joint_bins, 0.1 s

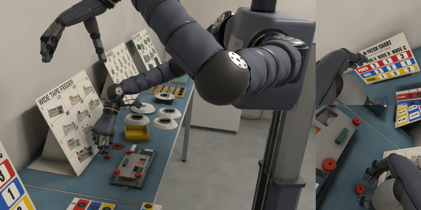R joints 30 46 -53 87 80 -50 -49, 491 -198 38, 0 0 -100, 37 93 0, 28, tips 15 26 124, 23 68 125, 6 68 126, -10 40 66, -21 39 59. L joints 92 51 -58 103 70 -98 44, 560 254 503, 0 0 -100, -100 0 0, 96, tips 15 12 123, 21 -106 124, 4 -106 125, -13 -107 122, -28 -104 102. Torso joints 862. Base. Camera 475 1068 699, -12 -93 -35, -99 10 7

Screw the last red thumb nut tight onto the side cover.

127 127 128 127 128 129 128 74 128 128 128 128 128 128 128 128 128 128 128 128 128 128 128 128 128 128 128 128 128 128 255 128 128 128 128 128 128 128 128 128 128 128 128 128 128 128 128 128 128 128
